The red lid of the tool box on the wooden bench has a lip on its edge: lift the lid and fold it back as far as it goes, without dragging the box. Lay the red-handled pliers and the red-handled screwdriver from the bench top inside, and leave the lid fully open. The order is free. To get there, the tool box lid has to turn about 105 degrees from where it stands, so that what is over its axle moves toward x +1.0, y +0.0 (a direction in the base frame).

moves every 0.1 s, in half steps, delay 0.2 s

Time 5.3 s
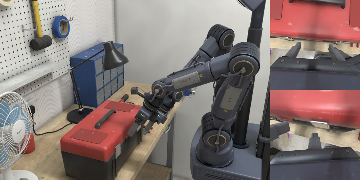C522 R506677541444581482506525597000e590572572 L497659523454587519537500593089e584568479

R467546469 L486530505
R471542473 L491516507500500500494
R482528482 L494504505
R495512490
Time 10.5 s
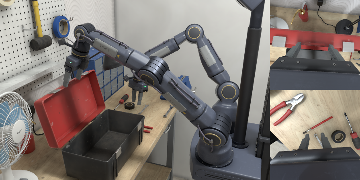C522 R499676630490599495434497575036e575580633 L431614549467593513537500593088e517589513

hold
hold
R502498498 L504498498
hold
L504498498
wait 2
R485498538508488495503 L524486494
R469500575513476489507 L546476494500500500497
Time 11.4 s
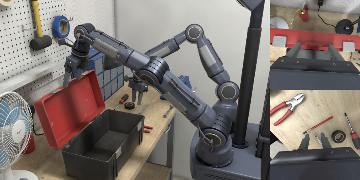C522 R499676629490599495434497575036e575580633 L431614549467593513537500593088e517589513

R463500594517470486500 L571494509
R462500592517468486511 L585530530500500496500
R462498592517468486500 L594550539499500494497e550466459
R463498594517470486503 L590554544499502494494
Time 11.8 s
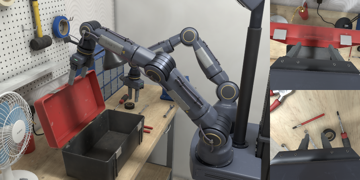C522 R493676644497600504422496562047e565588636 L441613550467593513537500593085e528580504

R462498592517470488500 L590556544498502496500
R462498590517470488500 L590556544498500496496
R471498573515476491500 L590556542500500496500
R479498552511484493500 L586554542499500494497
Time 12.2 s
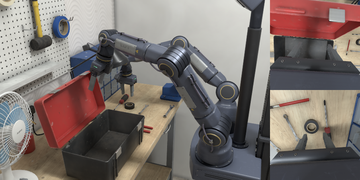C522 R484676664505599516409498542050e554602638 L460625559470595512537500593075e537574499

R489496529506490497500 L589554544497500494500
R497498508502496500503 L587554548497500494500
L583554552
R502498498 L582554559500500496500
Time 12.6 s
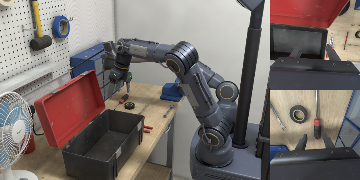C522 R480676674508597522405501532050e550608638 L478637569473596510537500593072e541572500

L580552561500500496500
R502498500500500500503 L576552561499500494500
R502498498 L572562560
L563574552498502496500
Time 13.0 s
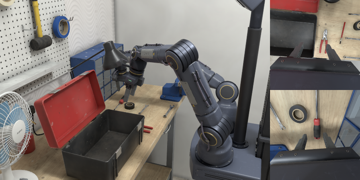C522 R480676674508597522405500532053e550608638 L495648581475596510537500593072e540572507

L543586534
L526596520e470522545
L511584507
L504562500
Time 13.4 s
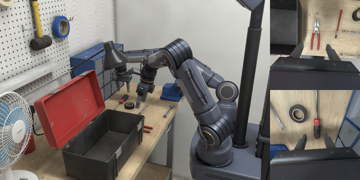C522 R480676674508597522405500532053e550608638 L506668592477597508537501593072e535575518

L502532498
L502508498
hold
hold
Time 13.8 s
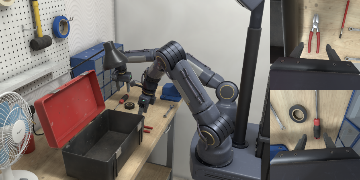C522 R480676674508597522405500532053e550608638 L506676592477597509537500593072e533577522

hold
hold
L500498498
L498498498
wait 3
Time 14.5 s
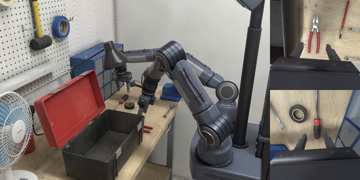C522 R480676674508597522405500532053e550608638 L506676592478597509537500593072e533577521

R501522510502502500500 L492514503
R498546518502504500500 L482530506
R498562522500506500500 L473546509
R500558518 L469550509
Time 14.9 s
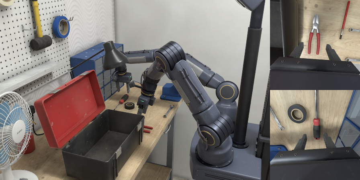C522 R480683676509597523406500534053e549611639 L503681593478597509538500593072e531579523

R501552508500502502500 L478548506
R500542500 L490540503
R502524498 L498534500
L500530498
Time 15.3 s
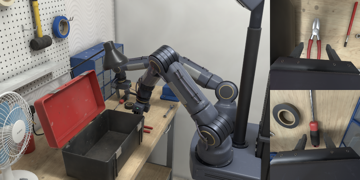C522 R479693678508597522406500535053e547617641 L499691594478597509538500593072e527584529

L502518498
hold
hold
R502498498500500500460 L500496498500500500460
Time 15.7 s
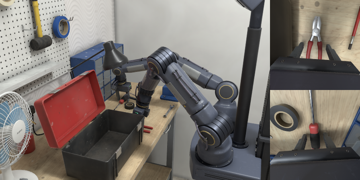C522 R479694678508597523406500535053e547617641 L499694594478597509538500593072e526585531

R502498500500500500460 L500498498500500500460
R502498498500500500460 L502498500502498500460
hold
R504498498500500500463 L502498498500500500460
L500498498500500500460
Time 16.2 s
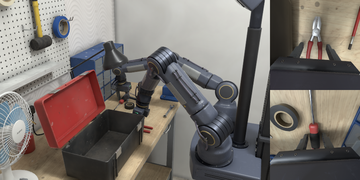C522 R479694678508597522406500535033e547617641 L499694594478597509537500593055e526585531

L500498498500500500490
L500498498500500500490
L502498498500500500490
hold
hold
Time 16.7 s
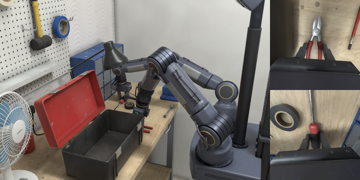C522 R480694678508597522406500535032e547617641 L499694594478597509537500593049e526585531

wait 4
L502474500
R502494498 L504444498
R502482498 L512414495
R502464498 L517398492500502500500e526468451
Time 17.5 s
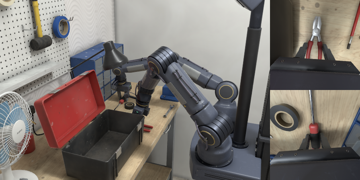C522 R480694678509597522406500535032e547617641 L499689594478597509537500593049e527583528

R499444492 L512390497500516500500e519474448
R499430484 L498394498500528500500
R512428473 L483406490500536500500
R526436461500498500500 L471420475500538500500
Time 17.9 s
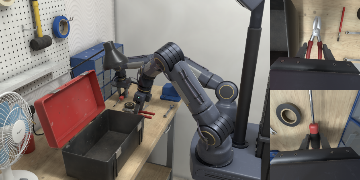C522 R479682676508597522406500535032e548613639 L500665593479597512549500587049e532577518

R546450455500496500500 L461444449500538500500
R558464452500494500500 L453470430500538502500
R564472452500492500500 L446488415500538502500
R566474450500492498500 L443496409500538500500
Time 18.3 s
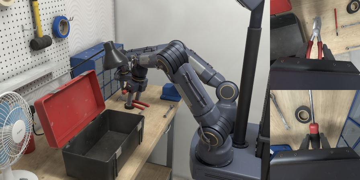C522 R489672667507597523405499532032e558597637 L491655582483597518572500570049e533576505

R566476452500494498500 L443498407500536500500
R564476454498494500500 L443498407500536500500
R564476454498494500500 L445498409498536500500
R566476454500494500500 L443500407498536502500
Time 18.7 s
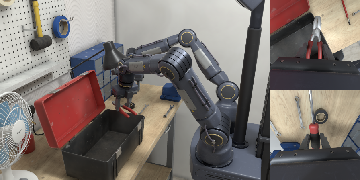C522 R501668658506597524404500528032e571584635 L480655564488597521586499551049e534577492

R568476453500494498500 L443500405500538502500e486522457
R566476454500494498500 L447504411500536500500
R564476454500494500500 L452524420500532500500
R566476454498494500500 L462548437500528502500
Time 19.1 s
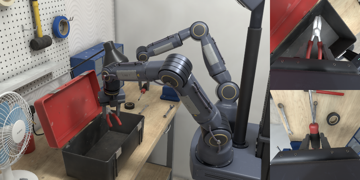C522 R516663647505597524403500523032e584575632 L467656543495597524597499524049e532581483

R566476454498492498500 L480576462498516502500
R564476454500492498500 L492594483
R559478448500494500500 L499606494
R549480439498494500500 L502600500500500500500
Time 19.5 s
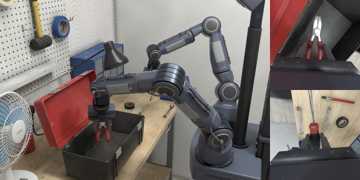C522 R530658637504597524401500517032e598570630 L463674535497597524599500514049e526587480

R529482429500492500500 L502582500
R509488425500492500500 L502556500
R491494421500492498500 L502538500
R477498424498494498500 L504528502500500500514
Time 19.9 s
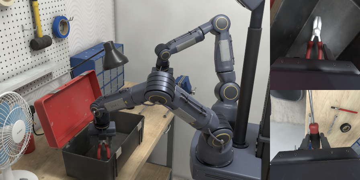C522 R534655622502597524401500512032e603568628 L463690535497597524599500514049e519594480

R471498424498494500500 L502516502
R471498422500494502500 L502504500
R471498424500492502500
R471498424500492500500
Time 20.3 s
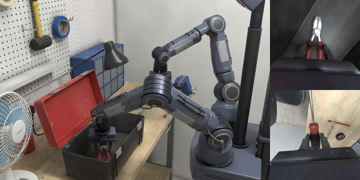C522 R528655606502597525400500507032e594569623 L463693535497597524599500514063e518595480

R471498424498494500500
R471498424498494500500
R469498425500492500500
R465500425500492500500e451514452 L502494502
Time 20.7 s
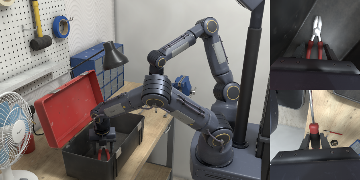C522 R522655592501597524400500503032e584570617 L463693535497597524599500514063e518595480

R457500432498494500500 L502472502
R450498438498494502500 L502446502
R439498449500492502500 L502416502
R434498458500492502500 L502396502
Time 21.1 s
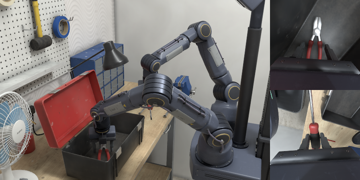C522 R513655577500597524400500498032e573574607 L462688535497597524599500514063e520593480

R428498465500494500500 L502388500
R427498471500494500500 L501392494e532474495
R425500473500492502500 L498400474e531480489
R425500475498492502500 L493418446
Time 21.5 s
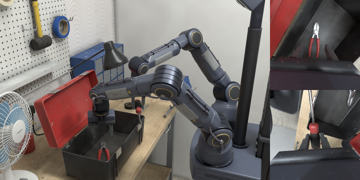C522 R497655568499597524400501493032e561583598 L462665535497597524599500514063e528586480

R427506473498492502500 L489442421
R429518475500492502500 L485464401
R444540479 L484478393
R460558486500498500500 L484480393
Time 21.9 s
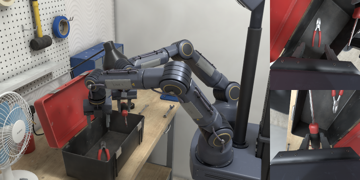C522 R482657562497597524401500487032e551595589 L460653519497597524599500514063e534583476

R479572492 L484480393
R494578499 L484480395
R502578502 L486480397
R502578502 L486480399
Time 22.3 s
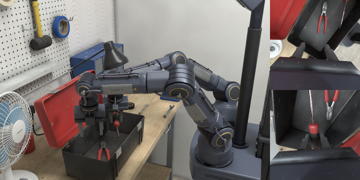C522 R476674560497597524401501486032e545604585 L455648494497597524599500514063e535584471

R502566500 L488484417
R504556500 L490488439
R504538502 L497492468
R504526504
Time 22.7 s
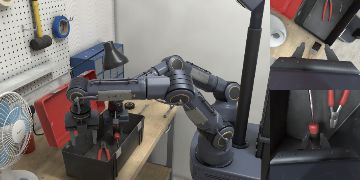C522 R476688560497597524401501486032e542608586 L453645477497597524599500514063e533588468

R502520502
R502518502500500502514
R502510500
hold
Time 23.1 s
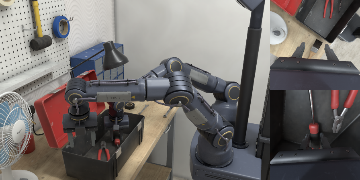C522 R476692560497597524401500486032e541610585 L453645477497597524599500514063e533588468

hold
hold
R502498502
hold
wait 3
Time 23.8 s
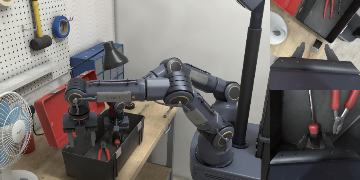C522 R476693560496597524401500486046e541610585 L453645477497597524599500514063e533588468

hold
R504498504 L504498504
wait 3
R502478500
R502452500
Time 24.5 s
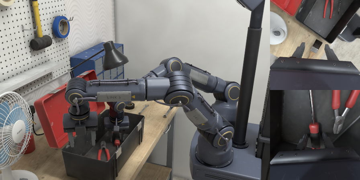C522 R476693561496597524401500486046e541610586 L453645477497597524599500514063e533588468

R502424500
R502410502
R502400502
R504402502
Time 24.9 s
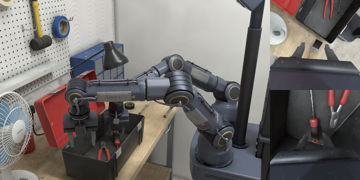C522 R476679561496597524401500486046e544605586 L453645477497597524599500514063e533588468

R510400499
R520402494
R537410486
R552424481
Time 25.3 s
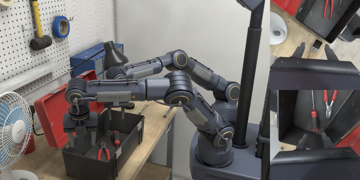C522 R477658560496597524401500486046e548599585 L453645477497597524599500514063e533588468

R551444483
R539462486
R524482494
R510494499
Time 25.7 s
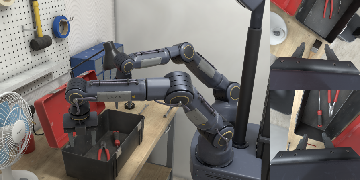C522 R487646556496597524401499486046e555591585 L453645477497597524599500514063e533588468

hold
hold
hold
hold
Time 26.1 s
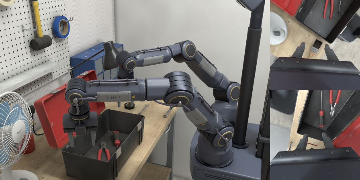C522 R487645556496597524401500486046e555590586 L453645477497597524599500514063e533588468

hold
hold
hold
hold
